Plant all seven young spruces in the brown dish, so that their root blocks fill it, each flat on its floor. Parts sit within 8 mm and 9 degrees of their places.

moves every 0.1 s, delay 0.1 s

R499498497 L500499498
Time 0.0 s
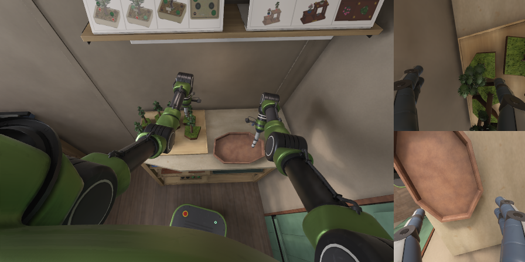C559 R585706366500600500524500597126t500425646i512574647m488574647e571620303 L487694414511588546479548415126t500575645i512426647m488426647e463632319

R500500498501499499500 L498497497501499499500
R502504498503497499500 L496494494502498497500
R505508498506495497500 L492489490504497495500
R507512498510492496500 L489486484506495493500
R509514495513489495500 L486483477508494492500
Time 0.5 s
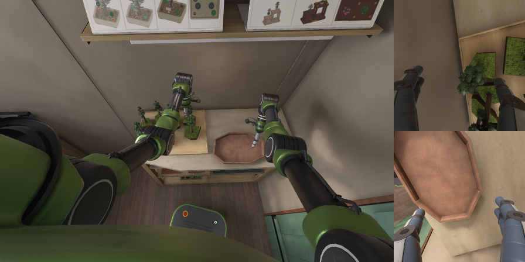C559 R586708366501600503521497598126t500425646i512574647m488574647e570624300 L486693413513586549482550415126t500575645i512426647m488426647e461636314

R510514491515486494500 L484482469510493490500
R509510482516485493500 L483482460512492488500
R507504473517484492500 L483483451515490486500
R504499472514487493500 L486486455513491488500
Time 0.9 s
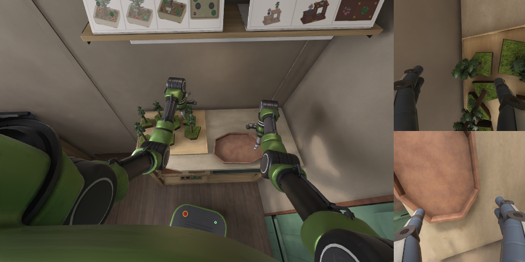C559 R589712364506598519507481598126t500425646i512574647m488574647e567638284 L481687404518579559494560420126t500575645i512426647m488426647e456647298

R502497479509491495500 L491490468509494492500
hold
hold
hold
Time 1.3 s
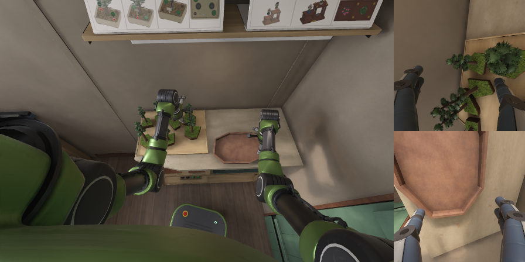C559 R590712359508595529496471596126t500425646i512574647m488574647e566645276 L479684396520571567505568427126t500575645i512426647m488426647e453651288

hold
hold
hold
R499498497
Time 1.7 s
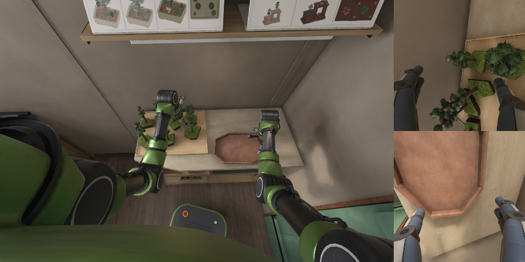C559 R590712358508595529495471596126t500425646i512574647m488574647e565645274 L479684395520571567505568427126t500575645i512426647m488426647e453651286

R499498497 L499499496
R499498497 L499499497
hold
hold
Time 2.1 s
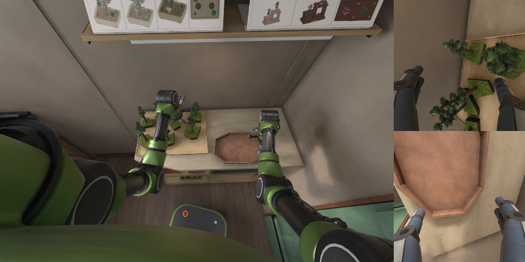C559 R590712358508595529495471596126t500425646i512574647m488574647e565645275 L479684395520571567505568427126t500575645i512426647m488426647e453652287

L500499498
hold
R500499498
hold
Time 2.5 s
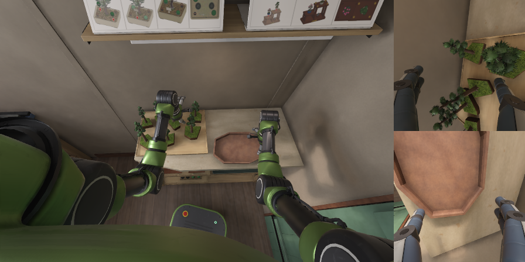C559 R589712358508595529495471596126t500425646i512574647m488574647e565645274 L478684394520571567505568427126t500575645i512426647m488426647e453652286

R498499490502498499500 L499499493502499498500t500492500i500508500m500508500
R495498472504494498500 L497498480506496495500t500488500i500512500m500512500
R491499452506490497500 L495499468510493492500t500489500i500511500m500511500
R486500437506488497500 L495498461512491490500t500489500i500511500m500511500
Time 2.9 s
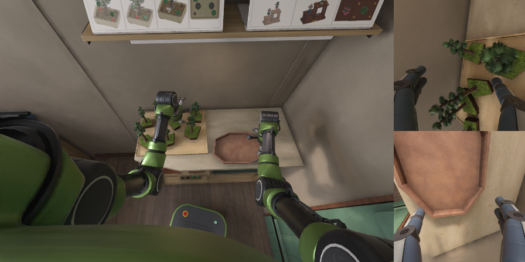C559 R589712354508595531492469595126t500425646i512574647m488574647e563649265 L478684392521569569508570429113t500566646i512436647m488436647e451654279

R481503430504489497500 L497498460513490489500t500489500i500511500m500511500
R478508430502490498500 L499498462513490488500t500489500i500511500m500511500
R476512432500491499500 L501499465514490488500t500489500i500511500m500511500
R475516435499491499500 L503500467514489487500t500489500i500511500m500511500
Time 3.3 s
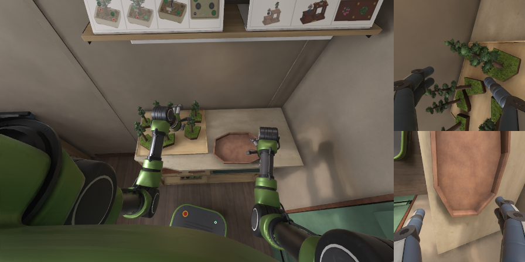C559 R583713335507593537480465592126t500425646i512574647m488574647e558656244 L477683381520557580523577440088t500553646i512448647m488448647e449656262

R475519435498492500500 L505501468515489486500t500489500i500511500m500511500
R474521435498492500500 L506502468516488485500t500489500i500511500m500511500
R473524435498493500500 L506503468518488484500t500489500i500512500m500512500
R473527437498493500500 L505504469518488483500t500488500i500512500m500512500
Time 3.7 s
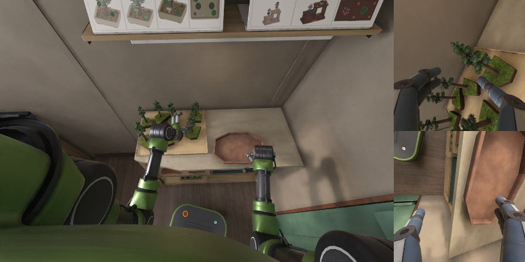C559 R576718317505593536473467590126t500425646i512574647m488574647e555656228 L479684373517543589539580454065t500541646i512460647m488460647e446656247

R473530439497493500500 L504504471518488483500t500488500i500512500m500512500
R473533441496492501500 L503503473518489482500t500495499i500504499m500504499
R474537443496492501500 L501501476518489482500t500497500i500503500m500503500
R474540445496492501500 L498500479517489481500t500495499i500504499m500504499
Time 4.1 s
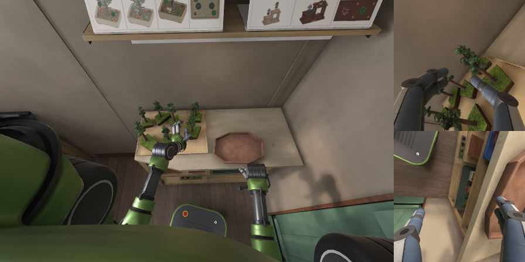C559 R567728297502594533465470589126t500425646i512574647m488574647e554653208 L480684364511520597560577477039t500528646i512472647m488472647e440652230

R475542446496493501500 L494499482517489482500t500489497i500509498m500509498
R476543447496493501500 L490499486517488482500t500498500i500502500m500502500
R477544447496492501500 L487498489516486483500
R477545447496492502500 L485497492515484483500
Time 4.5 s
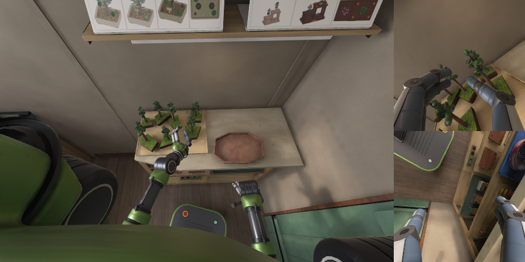C559 R560739282499596529459473587126t500425646i512574647m488574647e557651201 L479684359503504600573568495027t500521644i512478646m488478645e437650226

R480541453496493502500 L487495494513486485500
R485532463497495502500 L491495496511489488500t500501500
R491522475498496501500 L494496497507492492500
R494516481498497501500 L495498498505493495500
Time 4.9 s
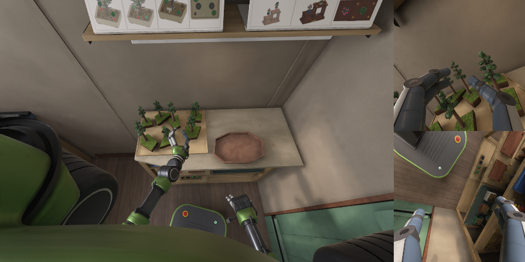C559 R553753267495597525453476585126t500425646i512574647m488574647e564649196 L475682357486489598583553518033t500525645i512475647m488475647e433649226

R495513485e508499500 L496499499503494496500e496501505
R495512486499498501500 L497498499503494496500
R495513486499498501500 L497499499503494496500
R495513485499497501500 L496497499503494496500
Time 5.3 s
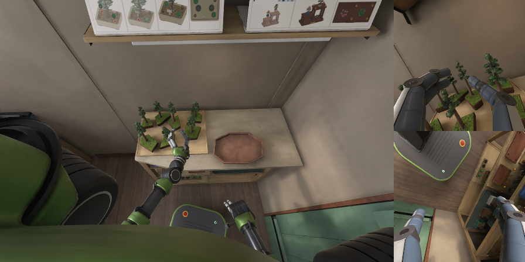C559 R552758262494597524451476584126t500425646i512574647m488574647e566649197 L473683357480487597584548524033t500526645i512475647m488475647e432650228

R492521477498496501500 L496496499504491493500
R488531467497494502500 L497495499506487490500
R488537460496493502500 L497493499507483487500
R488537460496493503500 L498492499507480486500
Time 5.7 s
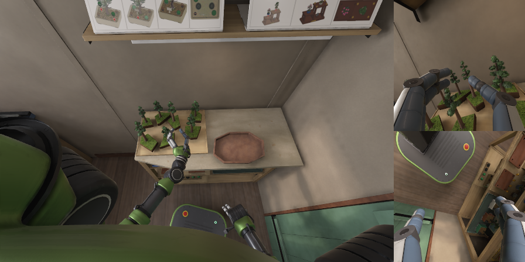C559 R550763256493597522448477582126t500425646i512574647m488574647e570649198 L472681357471484594585542533033t500526645i512475647m488475647e431650231

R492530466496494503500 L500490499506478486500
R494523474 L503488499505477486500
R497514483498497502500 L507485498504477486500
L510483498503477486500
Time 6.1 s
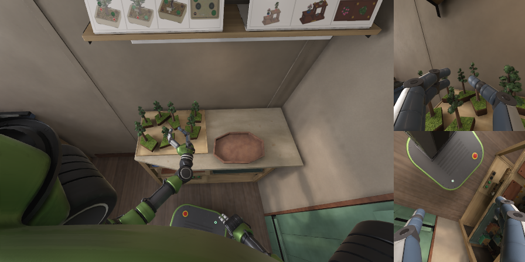C559 R546774244489598518443479580126t500425646i512574647m488574647e577650205 L471677356446484583579524556033t500526645i512475647m488475647e432654242

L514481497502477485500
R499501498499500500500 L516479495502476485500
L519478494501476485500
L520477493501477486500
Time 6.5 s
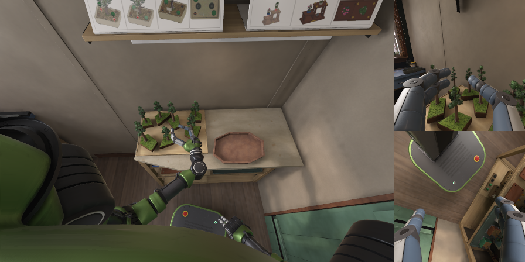C559 R546775243488598517442479579126t500425646i512574647m488574647e577650205 L475672355426492567566511574033t500526645i512475647m488475647e441656252

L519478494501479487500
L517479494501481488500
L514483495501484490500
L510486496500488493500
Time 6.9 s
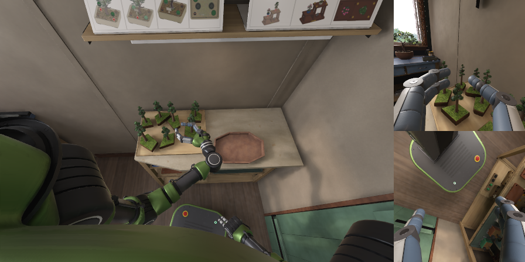C559 R546775243488598516443480579126t500425646i512574647m488574647e577650205 L480665353413503549549502587033t500526645i512475647m488475647e451656261

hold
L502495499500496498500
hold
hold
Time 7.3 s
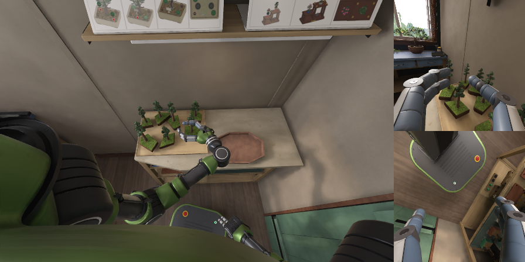C559 R546775243488598516443480579126t500425646i512574647m488574647e577650205 L482663352409507541542500591033t500526645i512475647m488475647e455656263

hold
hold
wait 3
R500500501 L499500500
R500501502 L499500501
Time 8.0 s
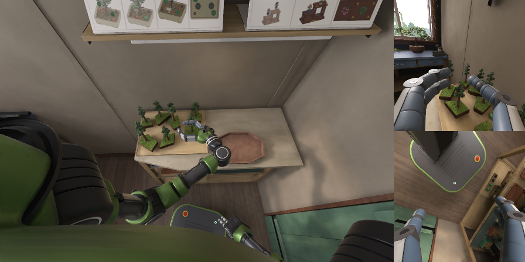C559 R546775243488598516443480579126t500425646i512574647m488574647e577650205 L482663352409507541541500591033t500526645i512475647m488475647e455656263

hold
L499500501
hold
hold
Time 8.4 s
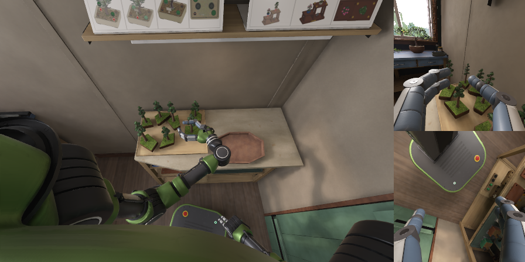C559 R546775243488598516443480579126t500425646i512574647m488574647e576650205 L482663353409507541541500591033t500526645i512475647m488475647e455656264

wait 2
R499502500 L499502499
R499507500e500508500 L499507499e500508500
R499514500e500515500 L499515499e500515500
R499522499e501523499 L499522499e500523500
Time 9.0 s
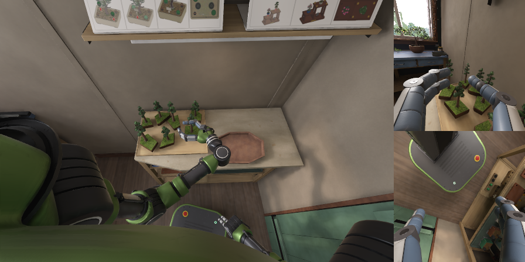C559 R546776243488598516443480579126t500425646i512574647m488574647e576650206 L482663353409507541541500591033t500526645i512475647m488475647e455656264

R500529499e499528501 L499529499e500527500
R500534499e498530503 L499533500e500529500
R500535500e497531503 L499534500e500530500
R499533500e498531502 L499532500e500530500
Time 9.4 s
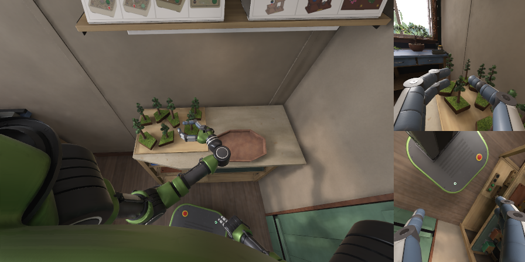C559 R546777243488598516443480579126t500425646i512574647m488574647e575651206 L482664353409507541541500591033t500526645i512475647m488475647e455656264

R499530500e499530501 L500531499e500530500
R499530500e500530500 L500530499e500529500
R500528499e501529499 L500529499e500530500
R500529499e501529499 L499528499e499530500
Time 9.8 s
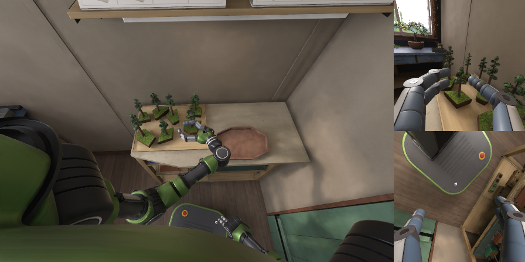C559 R546777243488598516443480579126t500425646i512574647m488574647e575651207 L482665353409507541541500591033t500526645i512475647m488475647e455656264

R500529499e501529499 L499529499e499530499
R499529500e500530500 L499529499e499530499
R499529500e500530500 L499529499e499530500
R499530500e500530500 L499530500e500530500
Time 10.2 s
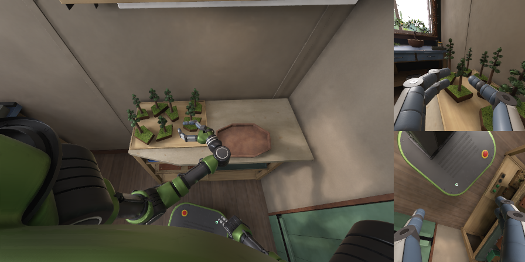C559 R546777243488598516443480579126t500425646i512574647m488574647e575650206 L482665353409507541541500591033t500526645i512475647m488475647e455655264

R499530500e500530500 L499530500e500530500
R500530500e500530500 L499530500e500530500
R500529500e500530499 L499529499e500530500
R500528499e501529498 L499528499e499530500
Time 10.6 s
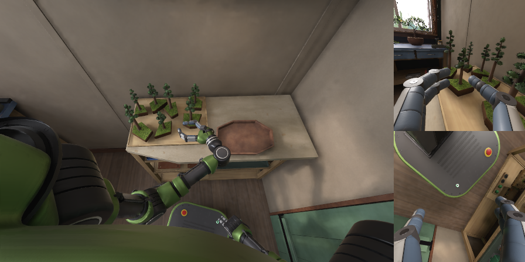C559 R546777243488598516443480579126t500425646i512574647m488574647e575650207 L482665353409507541541500591033t500526645i512475647m488475647e455655264

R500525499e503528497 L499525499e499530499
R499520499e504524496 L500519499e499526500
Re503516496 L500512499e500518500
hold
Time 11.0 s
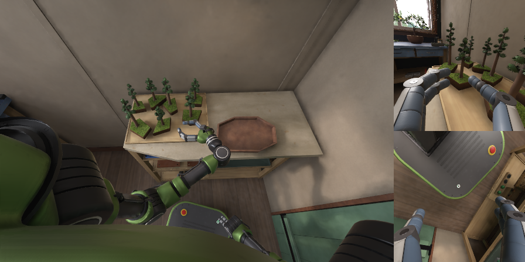C559 R546775243488598516443480579126t500425646i512574647m488574647e576650206 L482663353409507541541500591033t500526645i512475647m488475647e455656264

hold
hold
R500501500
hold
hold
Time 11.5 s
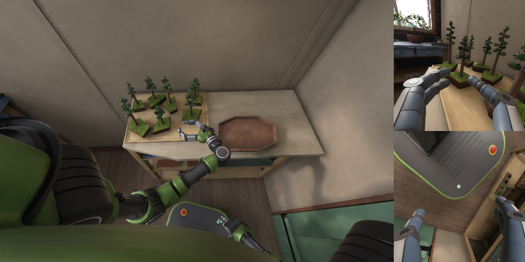C559 R546775243488598516443480579126t500425646i512574647m488574647e576650205 L482663353409507541541500591033t500526645i512475647m488475647e455656264

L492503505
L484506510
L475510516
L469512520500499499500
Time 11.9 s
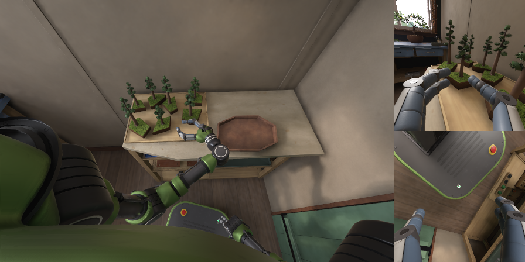C559 R546775243488598516443480579126t500425646i512574647m488574647e576650205 L479664355409507541541500591033t500526645i512475647m488475647e454656263

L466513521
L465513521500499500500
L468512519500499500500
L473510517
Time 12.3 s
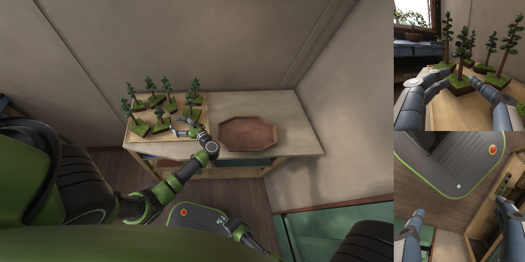C559 R546775243488598516443480579126t500425646i512574647m488574647e576650205 L469668362408507540540500592033t500526645i512475647m488475647e452656262

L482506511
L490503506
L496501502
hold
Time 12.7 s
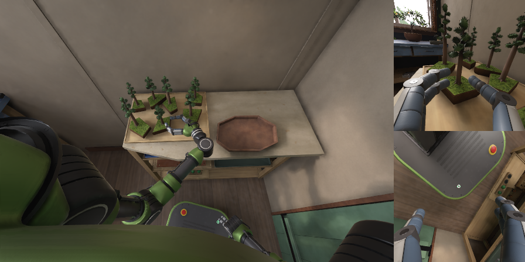C559 R546775243488598516443480579126t500425646i512574647m488574647e576650205 L464670364408507539539500592033t500526645i512475647m488475647e452656262

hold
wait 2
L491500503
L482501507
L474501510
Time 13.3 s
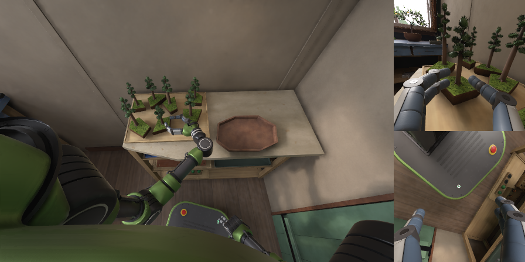C559 R546775243488598516443480579126t500425646i512574647m488574647e576650205 L463670365408507539539500592033t500526645i512475647m488475647e451656262

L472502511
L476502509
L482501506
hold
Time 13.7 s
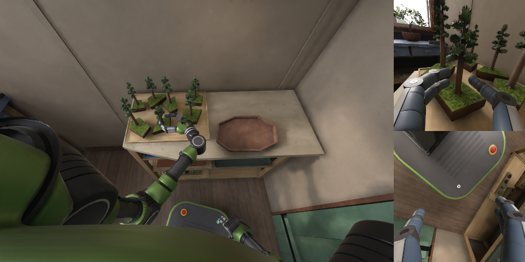C559 R546775243488598516443480579126t500425646i512574647m488574647e576650205 L456671368408507539539500592033t500526645i512475647m488475647e450656261

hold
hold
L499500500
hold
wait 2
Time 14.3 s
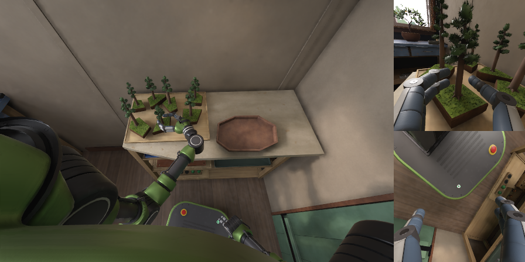C559 R546775243488598516443480579126t500425646i512574647m488574647e576650205 L454671369408507539539500592033t500526645i512475647m488475647e450656260

Lt500496500i500504500m500504500
Lt500495500i500505500m500505500
Lt500495500i500505500m500505500
Lt500495500i500505500m500505500
Lt500495500i500505500m500505500
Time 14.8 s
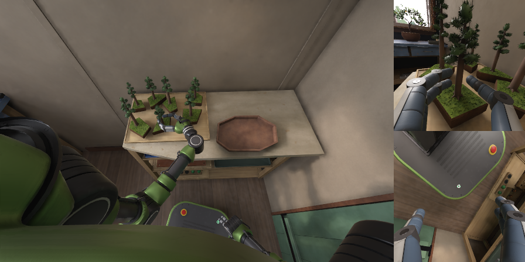C559 R546775243488598516443480579126t500425646i512574647m488574647e576650205 L454671369408507539539500592024t500521645i512480647m488480647e450656260

Lt500495500i500505500m500505500
Lt500495500i500505500m500505500
Lt500495500i500505500m500505500
Lt500495500i500505500m500505500
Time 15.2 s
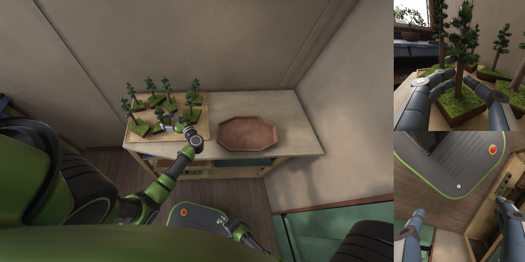C559 R546775243488598516443480579126t500425646i512574647m488574647e576650205 L454671369408507539539500592012t500515645i512486647m488485647e450656260

Lt500499500i500501500m500501500
Lt500494497i500505498m500505498
Lt500488494i500509496m500510496
Lt500483492i500513494m500514494
hold
Li500513495
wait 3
L500490499
L500481499
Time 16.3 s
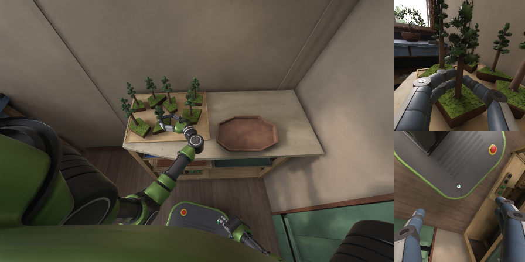C559 R546775243488598516443480579126t500425646i512574647m488574647e576650205 L454671369408507539539500592008t500512645i512488646m488487647e450656260

L500470499
L502465499
L509467497500503500500
L519475494500508500500
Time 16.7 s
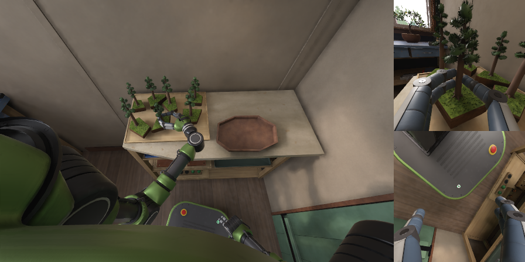C559 R546775243488598516443480579126t500425646i512574647m488574647e576650205 L454663369408508539539500592008t500512645i512488646m488487647e449656260

L533485490501514501500
L546494486501519501500
L558499485501522501500
L567502487500524500500
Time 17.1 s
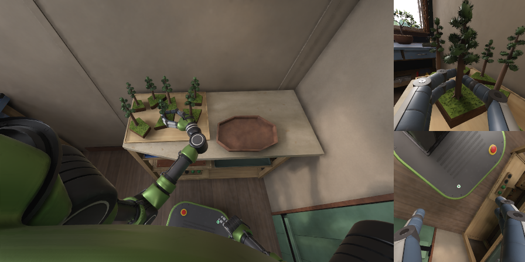C559 R546775243488598516443480579126t500425646i512574647m488574647e576650205 L462658367413507549550500587008t500512645i512488646m488487647e447656257

L571503490500525500500
L574503493500525500500
L575503496500524500500
L576502499500524500500
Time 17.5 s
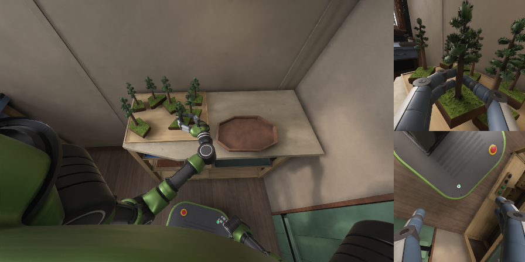C559 R546775243488598516443480579126t500425646i512574647m488574647e576650205 L484659364429507570570500571008t500512645i512488646m488487647e446656256

L576502503501523500500
L576501506501523500500
L576500509501523499500
L575500510501523499500
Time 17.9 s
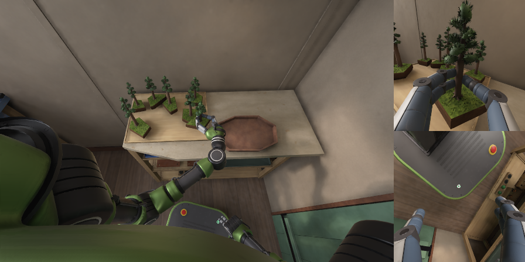C559 R546775243488598516443480579126t500425646i512574647m488574647e576650205 L507660365447506585585500553008t500512645i512488646m488487647e450656260

L575499511501523499500
L575499511502523499500
L575498512502523499500
L575499512502523498500
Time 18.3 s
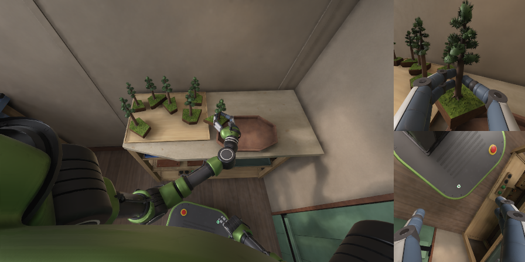C559 R546775243488598516443480579126t500425646i512574647m488574647e576650205 L534660369472505596596498529008t500512645i512488646m488487647e460655266

L574498511502524498500
L574499510502525498500
L571499508501527499500
L568499506501528500500
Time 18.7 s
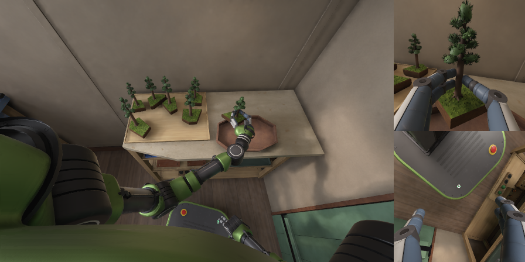C559 R546775243488598516443480579126t500425646i512574647m488574647e576650205 L557660373496503600600496504008t500512645i512488646m488487647e469653272

L561499503501528500500
L554498501501528499500
L545498497500528500500
L538499493500528501500
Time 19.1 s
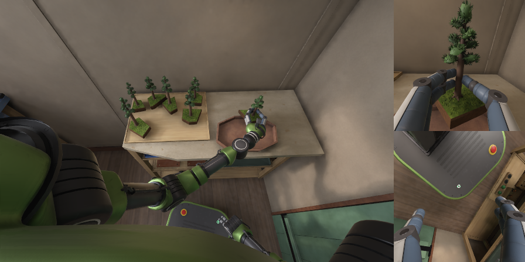C559 R546775243488598516443480579126t500425646i512574647m488574647e576650205 L577660374524502597597497476008t500512645i512488646m488487647e475651276

L530501489499528502500
L524502486499528503500
L520501484498528503500
L517500483498527503500
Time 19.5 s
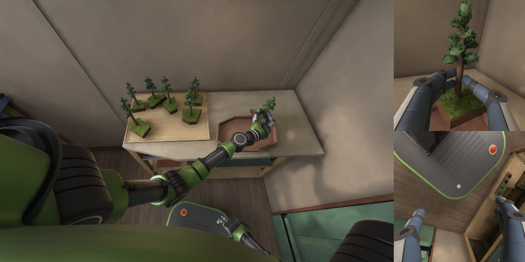C559 R546775243488598516443480579126t500425646i512574647m488574647e576650205 L587660370551503586586498449008t500512645i512488646m488487647e475650279

L513499483498524503500
L510499484499521503500
L506499487499517502500
L504499491500512502500
